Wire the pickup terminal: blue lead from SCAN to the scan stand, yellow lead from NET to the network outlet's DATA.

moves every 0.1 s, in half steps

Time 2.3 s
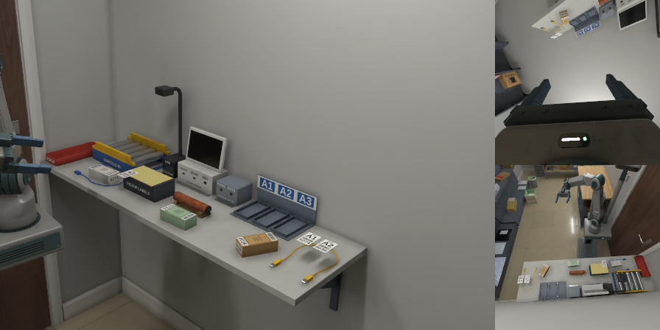C522 R384626556584525549456478587110e324581610

hold
hold
R503502503498498499500
R509506509494496499500
R517508512491492500500
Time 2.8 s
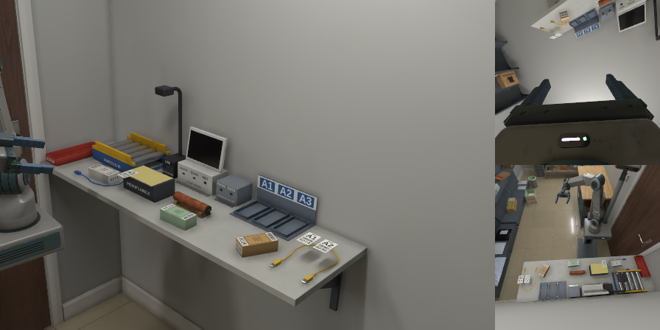C522 R385627557583526550454481587110e325581610

R522512519487488499500
R527516523484486497500
R531518529480482495500
R536520536477478496500
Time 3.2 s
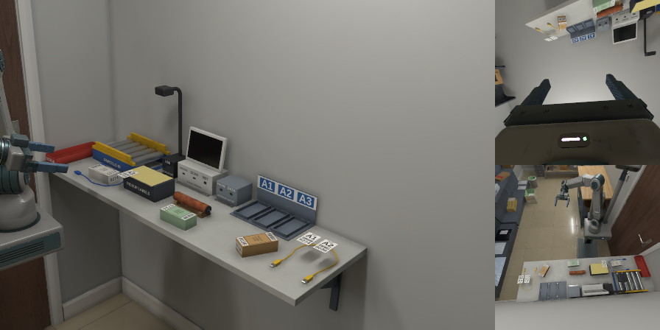C522 R391630563577531556443493582110e326581610

R540524542474474495500
R542528548470470493500
R543530555467466490500
R545532560466462487500e522500510
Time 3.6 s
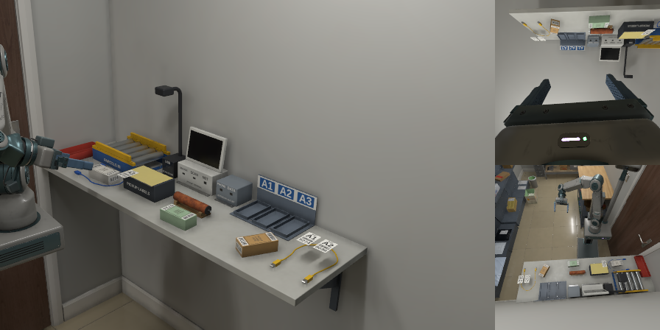C522 R400637574565540564426514566110e329581611

R546534569463458485500e525500513
R545538575462454483500e522498514
R541540580461450480500
R537540583460444477500
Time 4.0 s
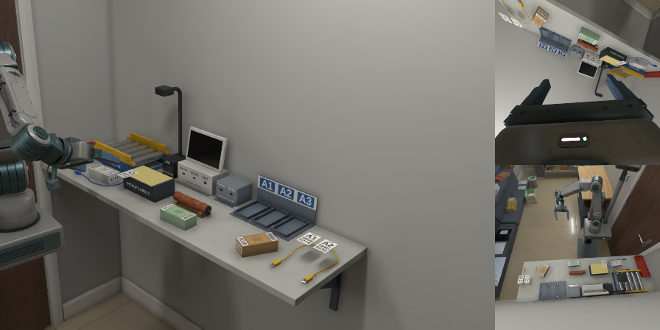C522 R410645590547552571413539529110e334581614

R535540588459440475500
R530542593460436471500
R526542597460430467500e520500524
R521542599461424465500e521500527
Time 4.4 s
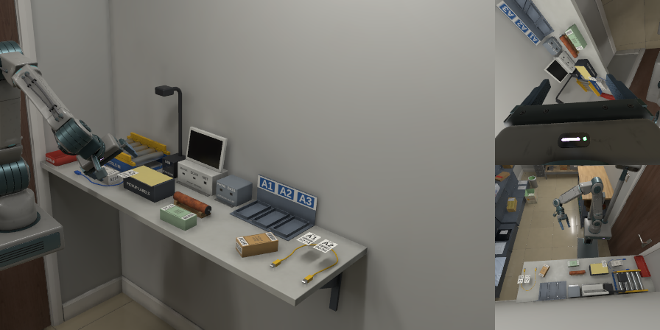C522 R416654610524565572424558472110e337581617

R516542601464420464500e516500527
R509542601467418461500e514500526
R504540603471414458500e512498527
R499538603471408456500e509498528
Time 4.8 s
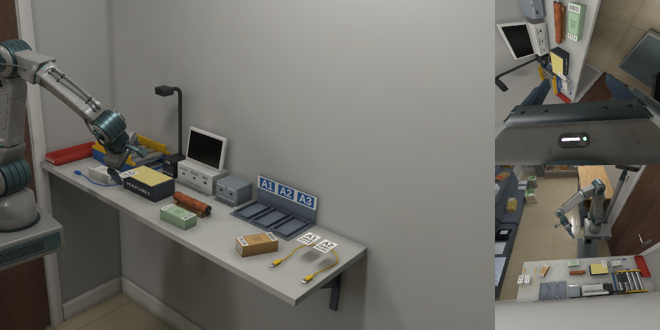C522 R418663632503578563476561425110e341581623

R495538603473406457500e507500527
R491536601478402457500e506500529
R486532599482400457500e504500530
R481530599484398458500e500498529
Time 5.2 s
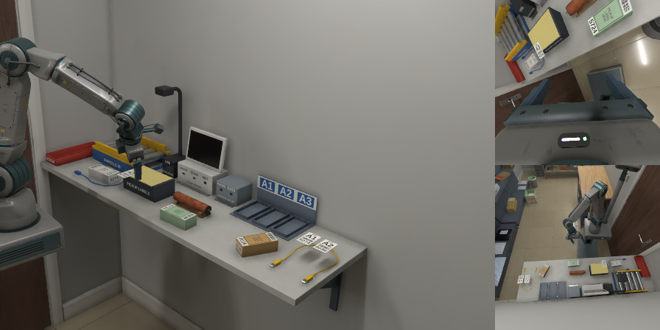C522 R415670653489588546552544427110e342581629

R479528600486398458500e500500529
R481526601489402462500e502500529
R482526608492406464500e506502529
R483524615497414468500e510504531
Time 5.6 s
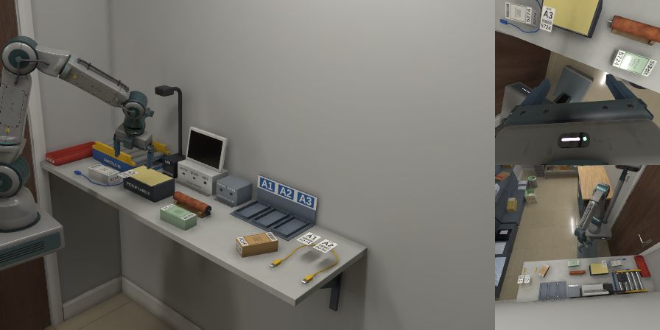C522 R411676676488595530596519481110e343581635

R482522626500422471500e516506533
R479522638503434473500e520508538
R474522649506444476500e524510544
R465522655509452480500e526514549
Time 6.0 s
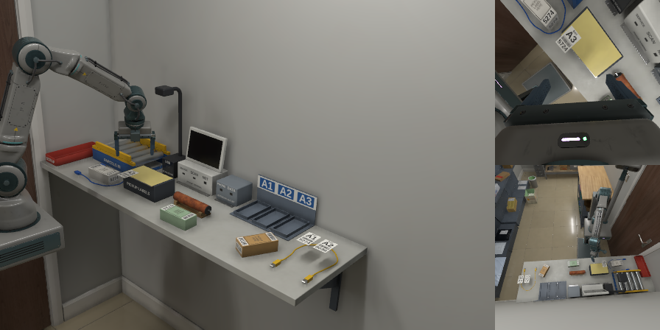C522 R406681706492596527596500528110e347582644

R454522659512460483500e526516554
R444520657515466487500e521518556
R434518650515468491500e518520557
R424518639514472493500e512520556
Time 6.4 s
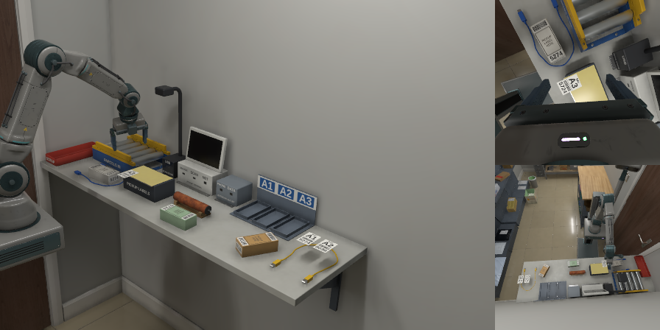C522 R394685738492594534585489552110e352586656

R418518628516474494500e507518553
R414514617516476494500
R416512603513480495500
R417510590512482497500
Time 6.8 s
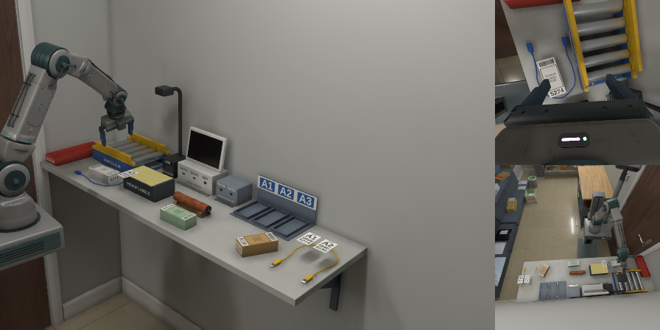C522 R376689762490591541574479564110e352590667

R420510576512484499500
R426508565511486500500e491514535
R436508554509488500500
R443506542506490501500
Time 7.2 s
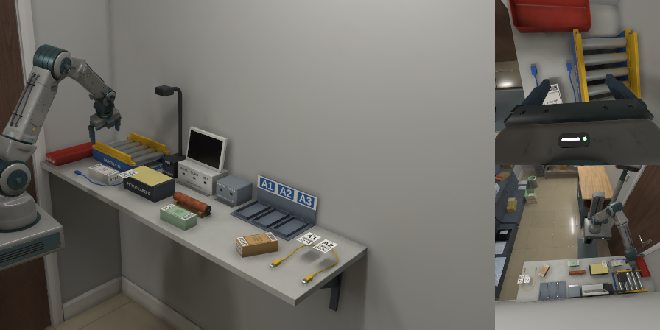C522 R360691776486588546566474570110e351593675

R455504532506492501500
R468502523504494500500
R479502512503496499500
R490500507502498501500
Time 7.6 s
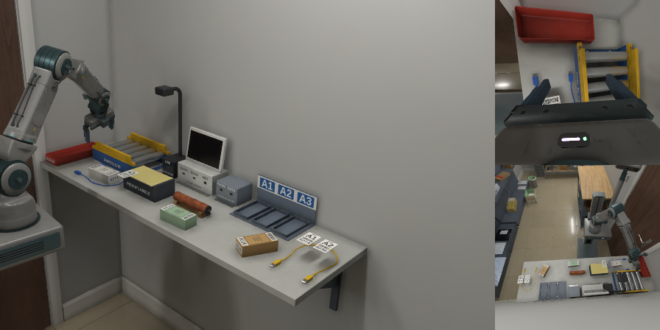C522 R354691780484587547564472572110e350595678

hold
hold
hold
R501502498500500500460
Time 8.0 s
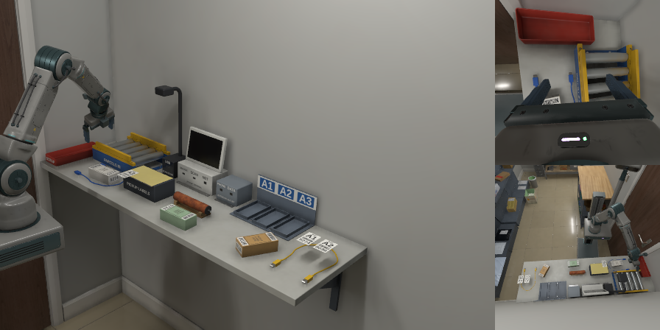C522 R354691780483586548564473572110e350595678

R501510498500500500460
R499520497500500500460
R496526498499500497460
R496532498499500497464
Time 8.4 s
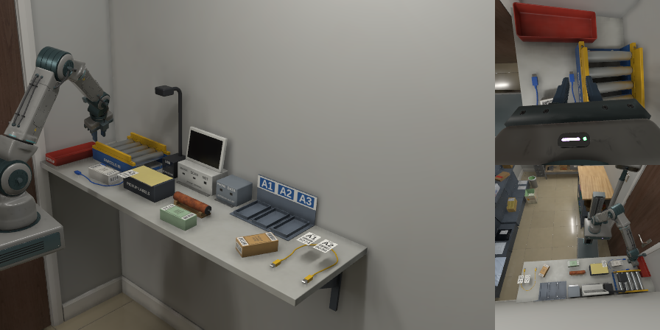C522 R354695780484587547563472572025e351596679

R496542498499500497500
R497554501497500497500
R498568504497502497500
R499578506497502497500
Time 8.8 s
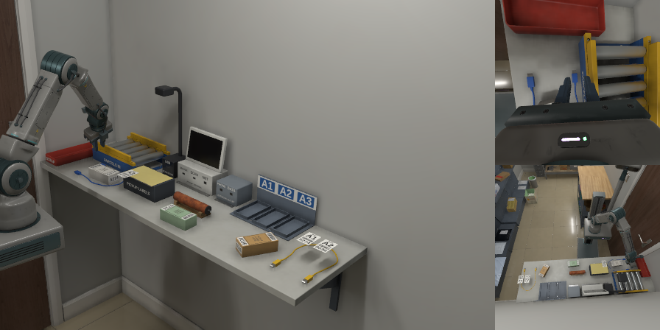C522 R353708780486588546563472572025e352600684

R502564505
R503542503498500499500
R502520501
hold
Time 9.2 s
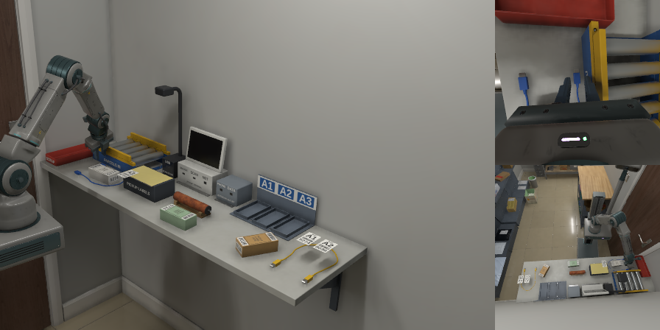C522 R354716781487588545563472573025e354605690

hold
R500498500
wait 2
R502514501
R505528504
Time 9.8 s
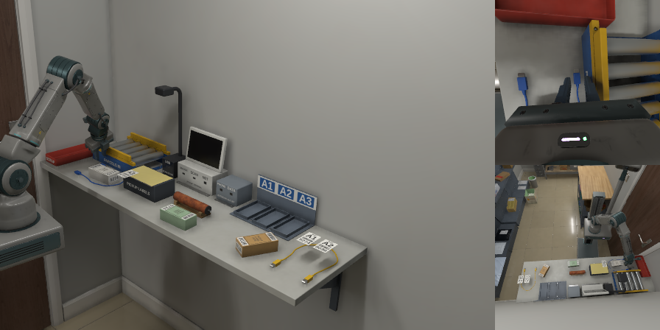C522 R354718781487588545563472573025e354605690

R506540507
R506540505
R504532502
R502522501
